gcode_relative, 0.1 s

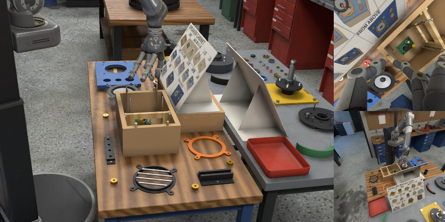R 464 -329 1002, -6 -13 -99, -95 -30 10, 18, tips 0 -21 176, 30 124 157, 0 20 178, -30 125 157. Base. Camera -520 -1633 1694, 56 68 -47, 79 -61 5

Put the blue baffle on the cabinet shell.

G91 G1 X0.0 Y0.0 Z0.0 A0.0 B0.0 C0.0 S17.9
